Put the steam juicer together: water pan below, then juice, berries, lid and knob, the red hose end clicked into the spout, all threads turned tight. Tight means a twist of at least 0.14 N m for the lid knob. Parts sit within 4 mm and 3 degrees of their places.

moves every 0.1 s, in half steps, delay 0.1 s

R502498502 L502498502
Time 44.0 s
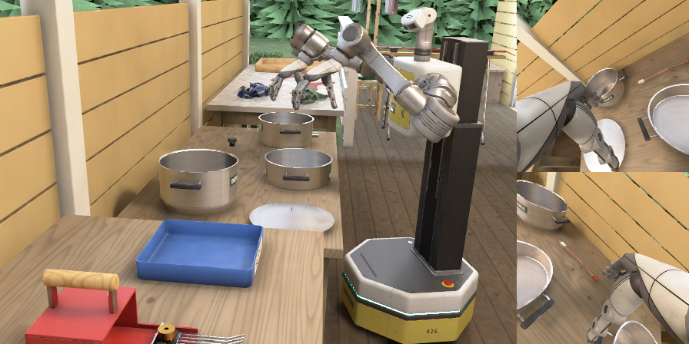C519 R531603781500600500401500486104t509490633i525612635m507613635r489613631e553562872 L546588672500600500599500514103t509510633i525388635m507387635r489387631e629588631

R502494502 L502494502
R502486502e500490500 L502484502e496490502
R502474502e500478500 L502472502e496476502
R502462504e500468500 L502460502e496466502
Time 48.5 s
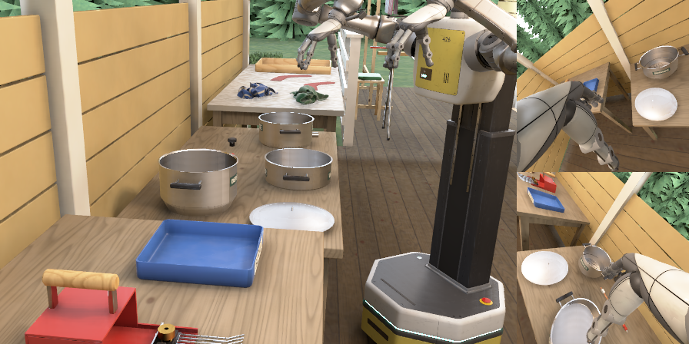C519 R552560701500600500409500459104t509490633i525612635m507613635r489613631e548520793 L598545600500600500591500541103t509510633i525388635m507387635r489387631e689546584

hold
hold
hold
hold
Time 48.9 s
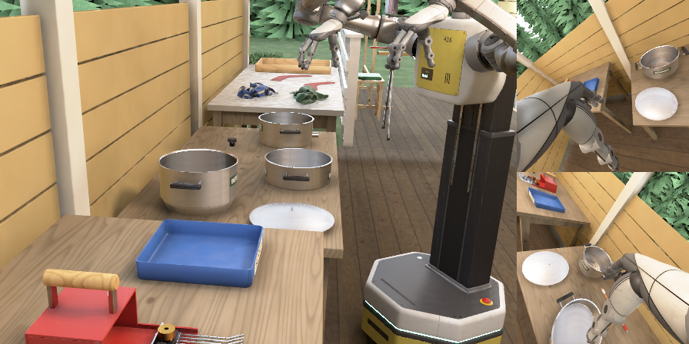C519 R552560701500600500409500459104t509490633i525612635m507613635r489613631e548520794 L598545600500600500591500541103t509510633i525388635m507387635r489387631e689546584

hold
R506500502498500496500
R516506503493502490500
R526510503489502483500e501506512
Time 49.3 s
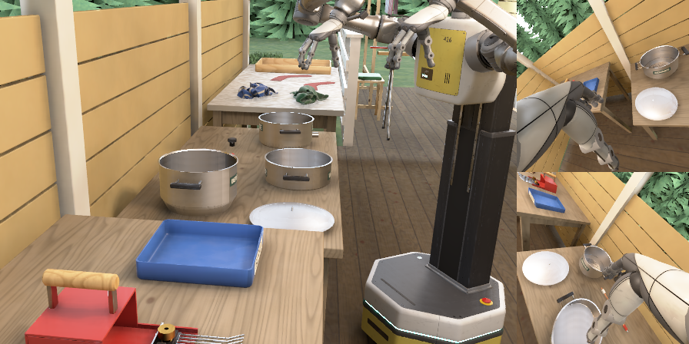C519 R553560701502600499409502459104t509490633i525612635m507613635r489613631e548521794 L598545600500600500591500541103t509510633i525388635m507387635r489387631e689546584

R538512502487504473500e501506518
R552512501482506463500e499516526
R566512501478510453500e500522530
R576504500475514443500e502520536
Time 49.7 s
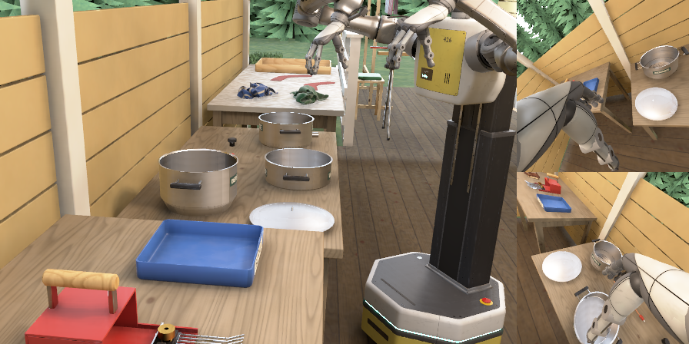C519 R563563700523597488409517462104t509490633i525612635m507613635r489613631e548523799 L598545600500600500591500541103t509510633i525388635m507387635r489387631e689546584

R584494500473520433500e504522540
R588478501472526423500e504530548
R588460501471532413500e507532554
R578440500475540403500e511528554
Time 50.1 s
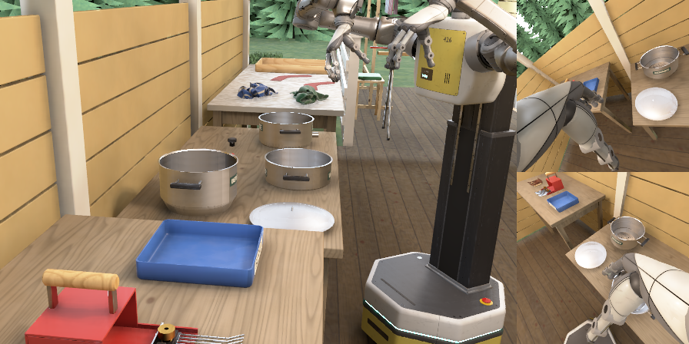C519 R583560699562570465422554469104t509490633i525612635m507613635r489613631e549527809 L598545600500600500591500541103t509510633i525388635m507387635r489387631e689546584

R562420499478548393500e513530559
R538404498482554385500e517530559
R506394498486560379500e519534561
R470394498489562372500e521538559
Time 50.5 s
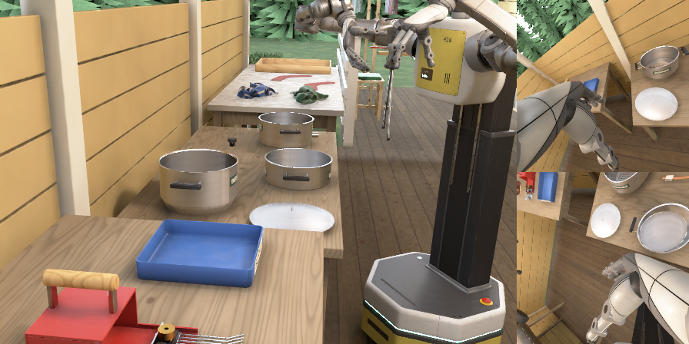C519 R594540696573507433472594479104t509490633i525612635m507613635r489613631e552532821 L598545600500600500591500541103t509510633i525388635m507387635r489387631e689546584

R434402499491562366500e523540559
R398420501491562364500e525544551
R364448505493562364500e520554545
R341486514495562366500e518562537
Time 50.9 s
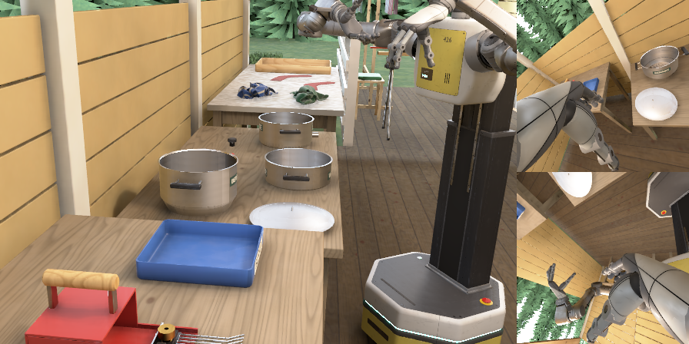C519 R576519694516458411551581470104t509490633i525612635m506613635r489613631e557539832 L598545600500600500591500541103t509510633i525388635m507387635r489387631e689546584

R327530527499564368500e522564537
R330578541505564370500e524558537
R347618554511562373500
R373652565516560377500e526548531
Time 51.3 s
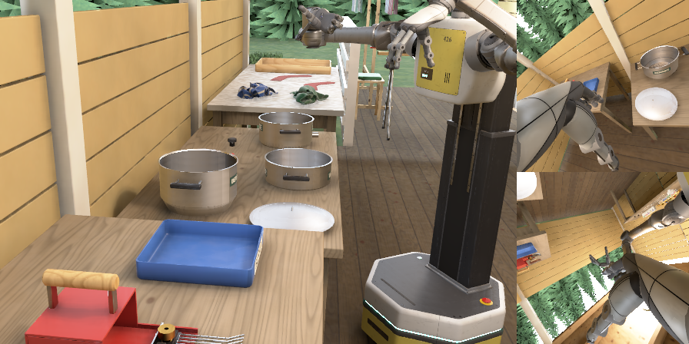C519 R537529700443483420579515440104t509490633i525612635m507613635r489613631e562549840 L598545600500600500591500541103t509510633i525388635m507387635r489387631e689546584

R402676577518558383500e528550529
R434694586522556391500e530550531
R469696592527550398500e529546527
R501694596531544406500e531548526
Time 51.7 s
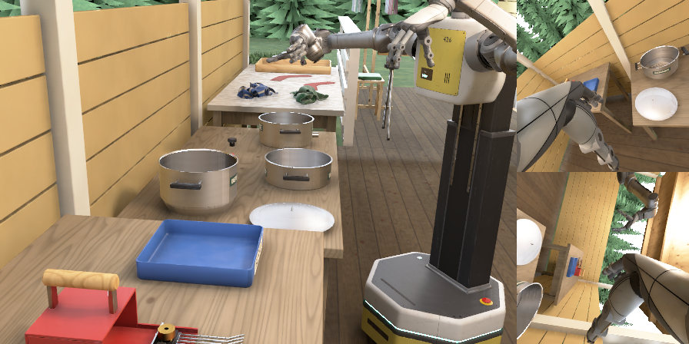C519 R518570717429550450542474413104t509490633i525612635m507613635r489613631e568558847 L598545600500600500591500541103t509510633i525388635m507387635r489387631e689546584

R529682597532538416500e533550524
R549660592532532424500e531544520
R562634583529526432500e529536519
R568610573525518441500e525530515
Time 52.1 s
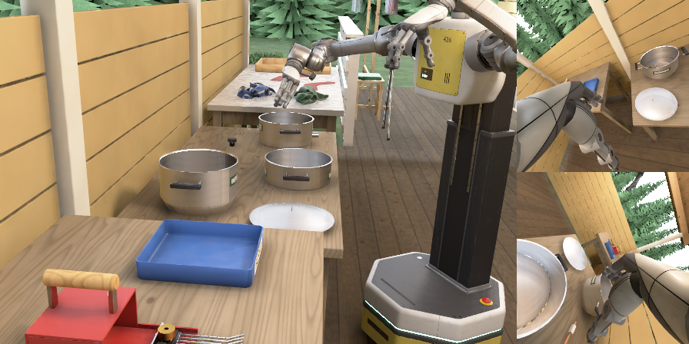C519 R525608738464591481504481402104t509490633i525612635m507613635r489613631e576567853 L598545600500600500591500541103t509510633i525388635m507387635r489387631e689546584

R567588561523514451500e521526511
R559562547518510461500e516520507
R546542534513506471500e510512505
R531524522509502482500e504508502
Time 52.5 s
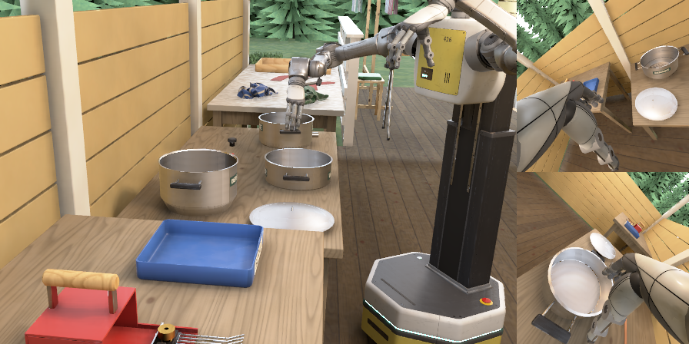C519 R539625750494600497491496400104t509490633i525612635m507613635r489613631e580571856 L598545600500600500591500541103t509510633i525388635m507387635r489387631e689546584

R517510511
R506502504
hold
hold
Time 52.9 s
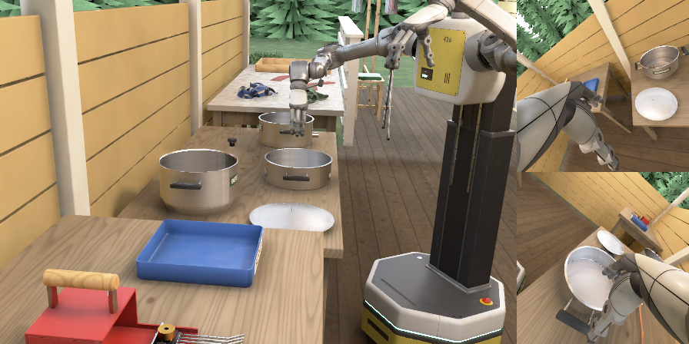C519 R542627752500600500490500400104t509490633i525612635m507613635r489613631e580571856 L598545600500600500591500541103t509510633i525388635m507387635r489387631e689546584

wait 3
R504496500
hold
R502498502
hold
hold
R502514500500502500500t500502501i500498501m500498500r500498500 L491516518500512500500t500498501i500502501m500502500r500502500
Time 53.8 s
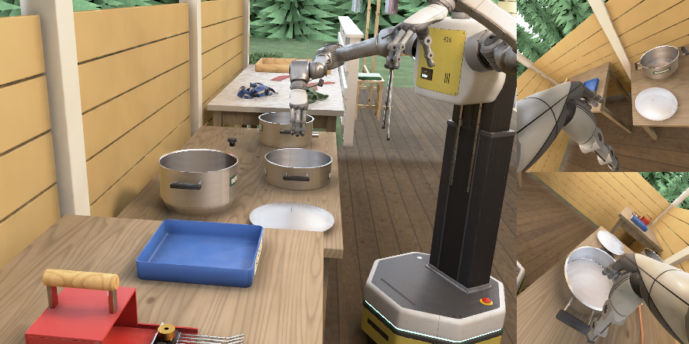C519 R542627752500600500490500400104t509490633i525612635m507613635r489613631e580571856 L598545600500600500591500541103t509510633i525388635m507387635r489387631e689546584

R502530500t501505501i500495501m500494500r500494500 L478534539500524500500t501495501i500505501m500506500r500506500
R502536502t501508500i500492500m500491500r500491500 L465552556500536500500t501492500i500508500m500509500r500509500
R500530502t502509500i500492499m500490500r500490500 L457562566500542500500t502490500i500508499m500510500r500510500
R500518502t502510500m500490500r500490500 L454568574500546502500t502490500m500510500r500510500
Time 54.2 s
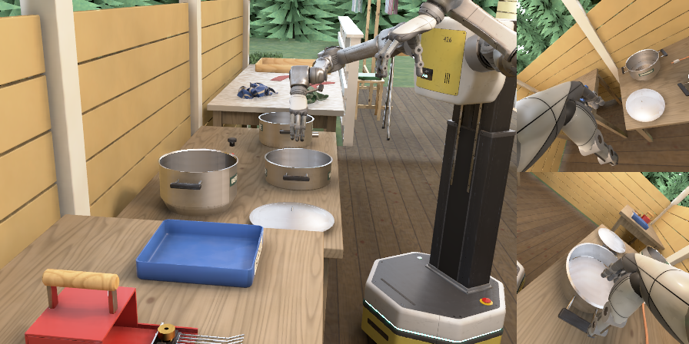C519 R542634752500600500489500401088t510499634i525602636m506603635r489604631e581575856 L590555610501600500598499518087t510501634i525398636m506397635r489396631e683554585

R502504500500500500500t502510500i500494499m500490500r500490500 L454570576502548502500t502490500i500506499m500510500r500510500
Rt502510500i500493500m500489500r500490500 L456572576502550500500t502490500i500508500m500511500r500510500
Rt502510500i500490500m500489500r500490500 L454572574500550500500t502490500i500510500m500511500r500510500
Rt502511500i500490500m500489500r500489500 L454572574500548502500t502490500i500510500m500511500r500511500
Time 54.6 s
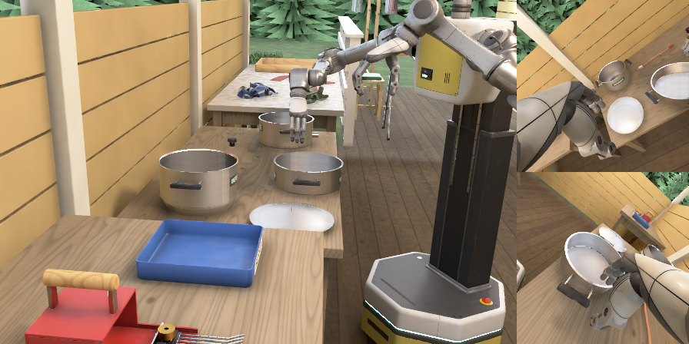C519 R542635752500600500490500401064t512511634i525593635m506590635r489590631e581576855 L580570626501600500598499483063t512488634i525407635m506411635r489410631e673565588

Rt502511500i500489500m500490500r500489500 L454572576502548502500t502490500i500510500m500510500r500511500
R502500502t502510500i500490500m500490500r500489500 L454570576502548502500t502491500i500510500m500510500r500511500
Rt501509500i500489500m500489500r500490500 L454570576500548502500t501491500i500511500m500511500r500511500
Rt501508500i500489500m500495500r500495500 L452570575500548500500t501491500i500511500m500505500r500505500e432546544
